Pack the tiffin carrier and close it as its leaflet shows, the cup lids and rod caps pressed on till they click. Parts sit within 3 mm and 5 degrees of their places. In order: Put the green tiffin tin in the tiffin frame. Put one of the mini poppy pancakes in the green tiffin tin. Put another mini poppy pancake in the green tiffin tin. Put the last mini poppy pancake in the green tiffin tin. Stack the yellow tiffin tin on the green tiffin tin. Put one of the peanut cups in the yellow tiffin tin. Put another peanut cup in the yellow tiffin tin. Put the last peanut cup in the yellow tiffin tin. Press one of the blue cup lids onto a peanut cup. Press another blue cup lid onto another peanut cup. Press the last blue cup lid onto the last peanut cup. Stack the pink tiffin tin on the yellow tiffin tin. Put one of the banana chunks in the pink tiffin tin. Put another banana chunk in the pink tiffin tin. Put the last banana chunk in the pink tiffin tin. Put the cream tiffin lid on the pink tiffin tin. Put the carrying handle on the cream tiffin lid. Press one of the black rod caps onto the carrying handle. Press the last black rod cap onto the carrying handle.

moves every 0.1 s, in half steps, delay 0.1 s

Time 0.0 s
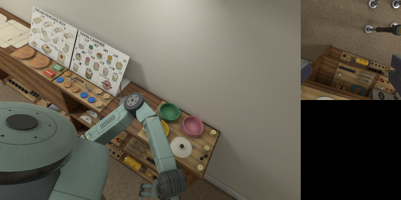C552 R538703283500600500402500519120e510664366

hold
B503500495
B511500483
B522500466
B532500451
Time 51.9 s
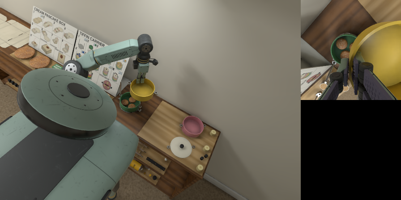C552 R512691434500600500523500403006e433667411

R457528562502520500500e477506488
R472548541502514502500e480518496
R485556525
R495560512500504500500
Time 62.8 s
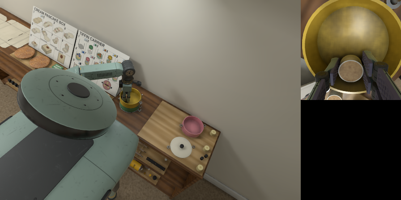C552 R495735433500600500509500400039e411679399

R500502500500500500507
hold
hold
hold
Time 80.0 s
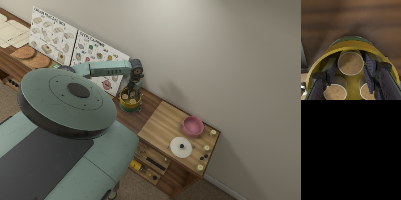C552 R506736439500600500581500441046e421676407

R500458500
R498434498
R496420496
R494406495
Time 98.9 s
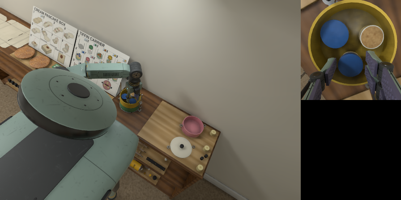C552 R505729426500600501584499555050e418673403

R420454498498516500500e447516452
R396484497500520502500e430538438
R384506496500522502500e425546426
R384514496500524502500e433524409
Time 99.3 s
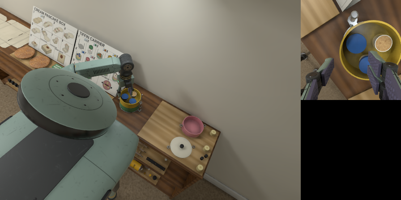C552 R490719426500600500589499546058e408675393

R385516500500524502500e442512403
R385516506500526502500e452504402
R390518517498526500500e464508418
R389518525500526500500e474500423
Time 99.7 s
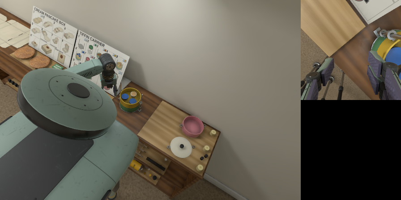C552 R466722426500600500596500530058e395679374

R392518533500526502500e482508446
R391516539500528502500e488502459
R397518548500528502500e495498475
R400516552502526502500e495508489
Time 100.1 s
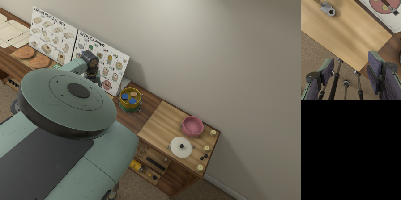C552 R444725432501600499599499511058e391681361

R400518554502528502500e496520504
R402518556502528502500
R402518556502528502500
R402518556500528502500
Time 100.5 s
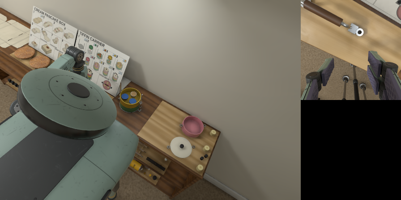C552 R423729443501600500600499491058e390684361

R404518556500528502500
R404520556502526500500
R401518558502528500500
R404518556502528502500
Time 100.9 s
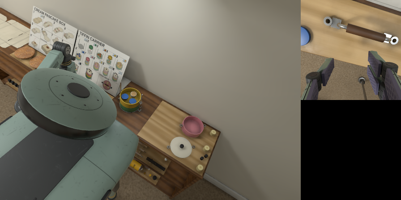C552 R402732454501600499596499471058e391688367

R408516553502526502500
R419516548502522502500
R436512540502518502500
R457510528502514502500
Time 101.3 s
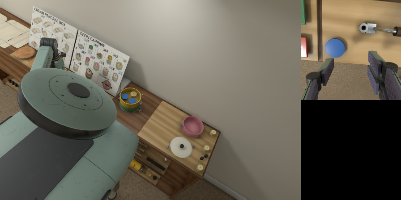C552 R383736465501600499589498454058e394690377

R478506516
hold
hold
hold
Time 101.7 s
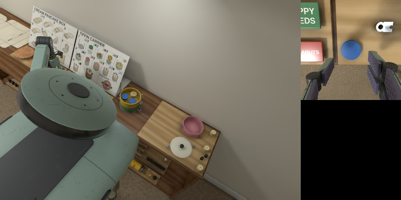C552 R377737468501600500586499449058e396691382

R502520502
R502542502
R502554500
R502550500
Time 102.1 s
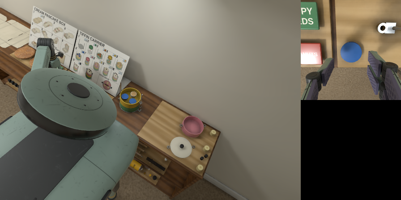C552 R377741469500600500586500449058e396693381

R500542500
R500528500
R500516500
hold
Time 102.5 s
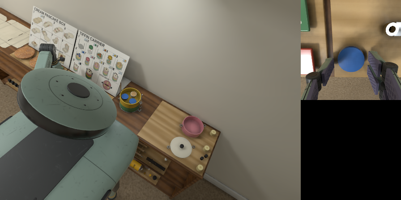C552 R377750469500600500586500449058e395697381

hold
R500500500500500500479
hold
hold
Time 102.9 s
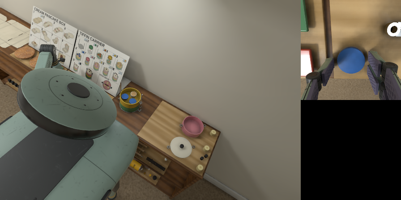C552 R377750469500600500586500449056e395697380

hold
hold
hold
hold
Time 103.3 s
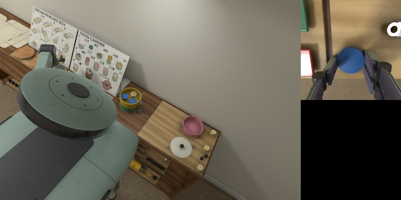C552 R377750469500600500586500449045e395697380

hold
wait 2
R502472498
R508442497
R529420493
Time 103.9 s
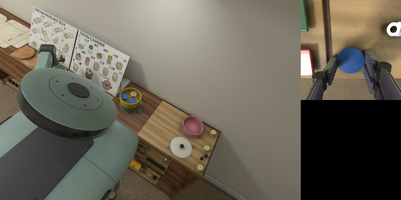C552 R377749469500600500586500449045e395696380

R551420489
R574430484
R589442479500502500500
R595456478e498468480
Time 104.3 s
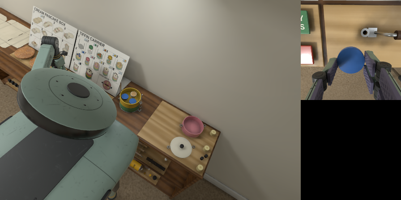C552 R387733466500600501586501449045e395688378

R601458476e504456482
R597462476e507458491
R599462476
R601462476
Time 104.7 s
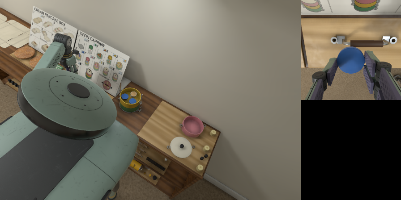C552 R407724462499600501586501448045e395680373

R599462478498502498500
R603460479
R601462478
R601462476
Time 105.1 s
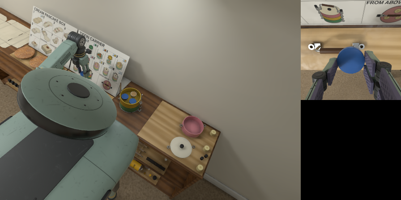C552 R428716457499600500585501448045e397674374

R599462476
R599462478e521484528
R599464478e522496539
R601470476e526494541
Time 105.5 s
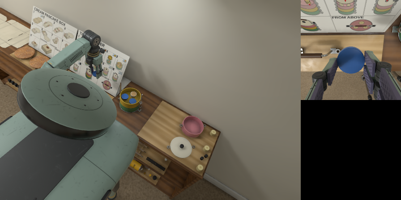C552 R448708452500600500585501448045e401669378

R603474477500502500500e529494545
R605480475e533502554
R603484477e537498552
R605490477e543498553
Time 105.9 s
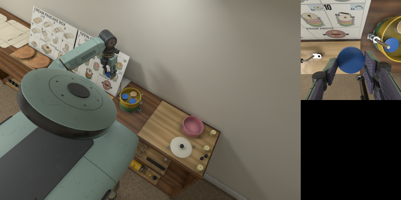C552 R470702447499600501585501447045e407668388

R607494475498502498500e549492551
R605506475e549494549
R599518476e549502551
R586546481e539516546
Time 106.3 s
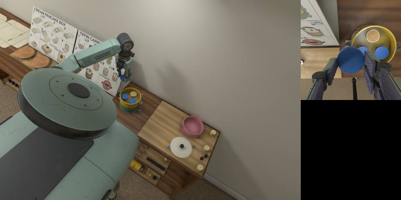C552 R491701442500600500584500446045e417666399

R566572487
R537588492
R515588495
R502570500
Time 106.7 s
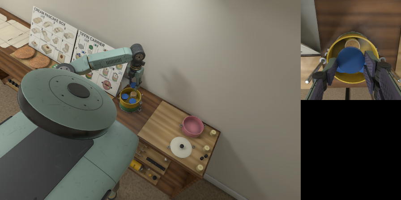C552 R506714439499600500584500446045e424670407

R500548500
R500524500
hold
hold
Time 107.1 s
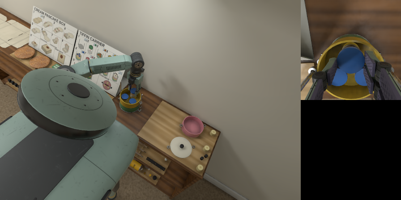C552 R506725439500600500584500446045e422675408

hold
R500514500
R500530500
R500532500
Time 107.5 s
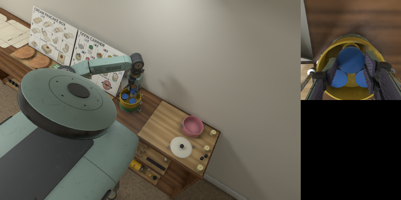C552 R506727439500600500584500446045e422676408

R500524502
R500518500
R500516500
R500516500
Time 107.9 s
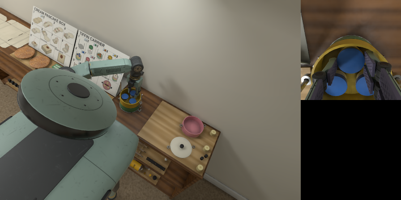C552 R506732439500600500584500446045e421678408

R500518500
R500518500
R500520500
R498520500
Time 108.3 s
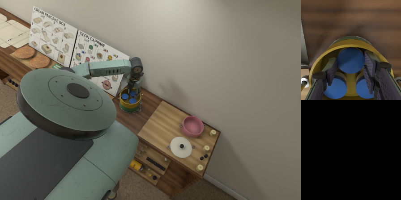C552 R506733439501600501584500446045e421679408

hold
hold
hold
R500508500
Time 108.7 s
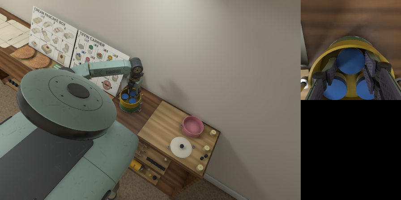C552 R506734439501600501584500446045e421679408

R500502500
R500500500
R498500500500500500510
R498500500500500500504
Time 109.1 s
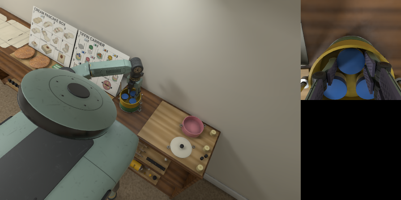C552 R506733439500600500584500446045e421679408

hold
hold
hold
hold
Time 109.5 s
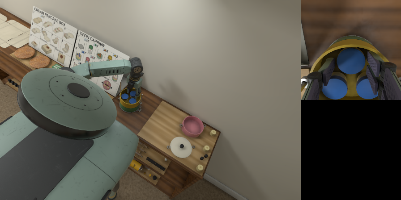C552 R506734439500600500584500446055e421679408

hold
hold
R500496500
R500480498
R502458496
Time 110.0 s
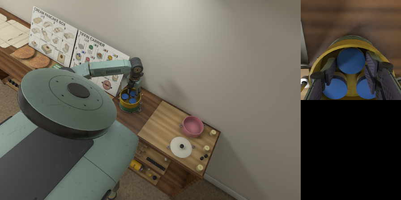C552 R506733439500600500584500446049e421679408

R515436493500494500500
R533428487500488500481
R564446481500478500500
R587474475500470502500e573466532
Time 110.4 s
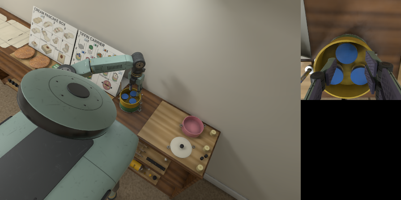C552 R509721437501600500586500450047e424672408

R601494472500464502500e585494549
R603504473500464500500e586502547
R601506472500464498500e588508543
R603506473500464498500e593508538
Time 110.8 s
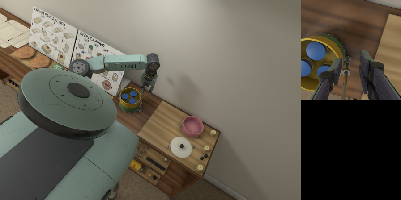C552 R529718432499600500596501471030e441669416

R603508473500464498500e596500528
R602508470500464500500e594494520
R598506464500464500500e596510520
R597508458500464498500e595514516
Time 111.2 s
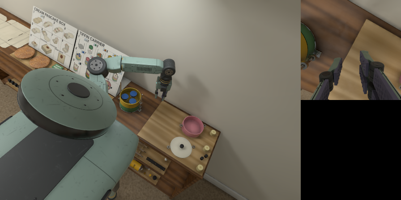C552 R550720426499600500600501497030e461669423

R592510449500464498500e588504505
R587506441502464498500e585490495
R580506430502464498500e585508497
R572506427500464498500e579512496
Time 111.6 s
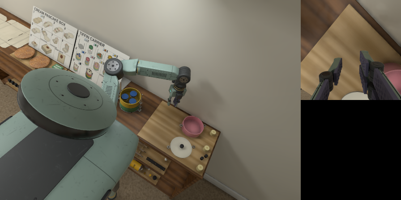C552 R570721416499600500597501523030e481670424

R562508426500466498500e569502489
R552504429500472498500
R536504439500478500500
R524502460498484500500
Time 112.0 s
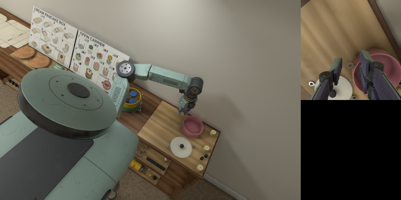C552 R583723401500600501589500545030e496670422

R512502481
hold
hold
hold
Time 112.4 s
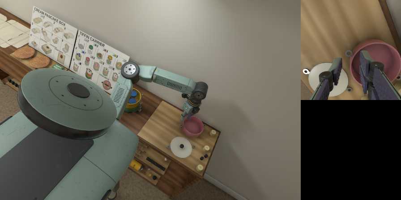C552 R586723395500600500586500551030e500669421

R509520487
R517542472
R524562460
R524574458
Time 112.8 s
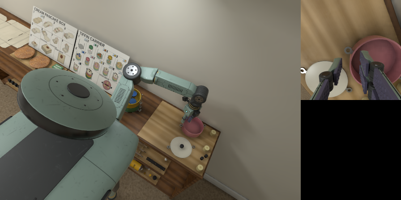C552 R589729392500600500586500551030e502670420

R519574470
R510568483
R503552494
R500536498
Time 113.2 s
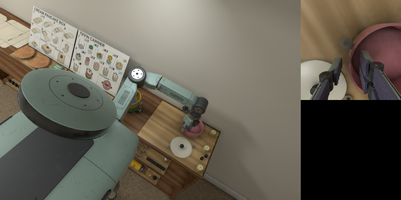C552 R592743386499600500586501551030e508676420

R500518500
hold
R500500500
R500498500500500500470
hold
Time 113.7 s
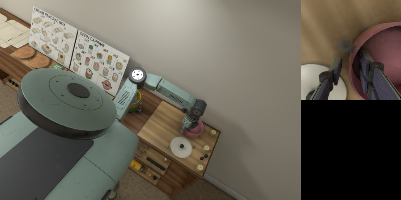C552 R592747386500600500586500551030e509678421

R500500500
hold
hold
hold
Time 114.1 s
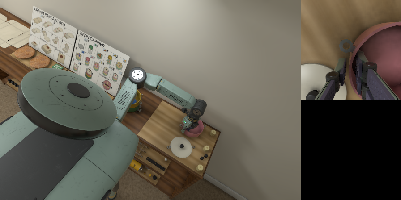C552 R592747386500600500586500551011e509678421

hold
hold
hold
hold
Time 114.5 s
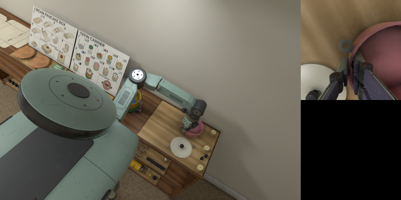C552 R592747386500600500586500551006e509678421

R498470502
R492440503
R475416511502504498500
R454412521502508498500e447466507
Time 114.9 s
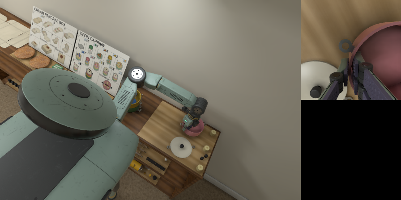C552 R591741386500600499586501551007e508675420

R432418533500512500500
R420436538498514502500
R411446541500514502500
R407446543500516500500
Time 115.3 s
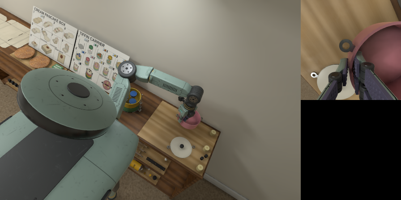C552 R579725392500600500590500545007e494669422

R407448543500516500500
R407450541500516500500e407502502
R407450541500516502500e410506499
R405448542500516502500e410506495
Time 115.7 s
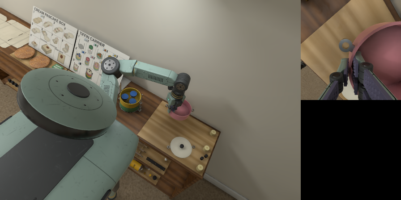C552 R560714401501600500594500534006e473668424

R407448543500516502500e414508491
R407448543500516500500
R405450542500516500500
R405452544502516502500e415496471
